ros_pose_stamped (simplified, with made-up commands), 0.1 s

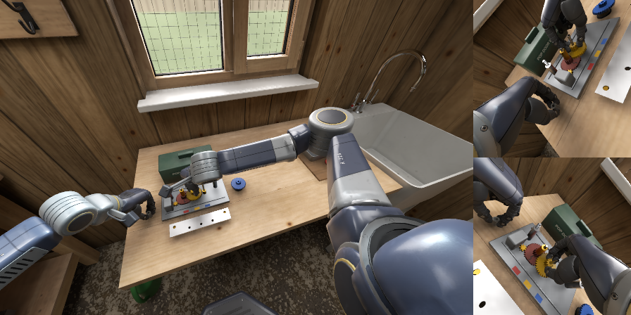R 489 12 43, 0 0 -100, 94 35 0, 12, tips 15 34 124, 23 61 125, 6 60 125, -10 40 65, -21 39 59. L 465 171 19, 0 -1 -100, -85 52 -1, 4, tips 15 -35 125, 24 -55 126, 6 -54 125, -10 -43 56, -22 -41 51. Base. Head -18 43. Camera 112 -25 539, 69 -23 -69, -31 -95 0
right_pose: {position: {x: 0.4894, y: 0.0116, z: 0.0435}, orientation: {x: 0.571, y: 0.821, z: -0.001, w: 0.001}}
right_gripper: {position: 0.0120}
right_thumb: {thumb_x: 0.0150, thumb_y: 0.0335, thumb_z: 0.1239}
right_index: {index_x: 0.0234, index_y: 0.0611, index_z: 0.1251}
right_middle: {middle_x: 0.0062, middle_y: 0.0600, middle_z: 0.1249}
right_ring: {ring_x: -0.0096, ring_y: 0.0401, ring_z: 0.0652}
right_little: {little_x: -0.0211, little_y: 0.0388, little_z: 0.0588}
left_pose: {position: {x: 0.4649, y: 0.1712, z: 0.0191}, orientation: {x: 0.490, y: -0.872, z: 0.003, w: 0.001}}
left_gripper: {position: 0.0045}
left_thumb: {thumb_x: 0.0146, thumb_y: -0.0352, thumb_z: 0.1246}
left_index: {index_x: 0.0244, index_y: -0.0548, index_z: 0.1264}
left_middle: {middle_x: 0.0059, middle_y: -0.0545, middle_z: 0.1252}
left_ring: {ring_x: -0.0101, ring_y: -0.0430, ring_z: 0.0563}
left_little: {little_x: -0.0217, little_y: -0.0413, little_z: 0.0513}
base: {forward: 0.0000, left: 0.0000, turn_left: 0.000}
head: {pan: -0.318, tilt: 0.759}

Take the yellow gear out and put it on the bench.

right_pose: {position: {x: 0.4898, y: 0.0114, z: 0.0448}, orientation: {x: 0.571, y: 0.821, z: -0.001, w: 0.001}}
right_gripper: {position: 0.0000}
right_thumb: {thumb_x: 0.0169, thumb_y: 0.0476, thumb_z: 0.1202}
right_index: {index_x: 0.0227, index_y: 0.0548, index_z: 0.1234}
right_middle: {middle_x: 0.0062, middle_y: 0.0546, middle_z: 0.1223}
right_ring: {ring_x: -0.0096, ring_y: 0.0402, ring_z: 0.0627}
right_little: {little_x: -0.0201, little_y: 0.0393, little_z: 0.0558}
left_pose: {position: {x: 0.4649, y: 0.1714, z: 0.0188}, orientation: {x: 0.490, y: -0.872, z: 0.003, w: 0.001}}
left_gripper: {position: 0.0006}
left_thumb: {thumb_x: 0.0162, thumb_y: -0.0433, thumb_z: 0.1224}
left_index: {index_x: 0.0231, index_y: -0.0483, index_z: 0.1234}
left_middle: {middle_x: 0.0059, middle_y: -0.0520, middle_z: 0.1241}
left_ring: {ring_x: -0.0102, ring_y: -0.0432, ring_z: 0.0561}
left_little: {little_x: -0.0213, little_y: -0.0413, little_z: 0.0513}
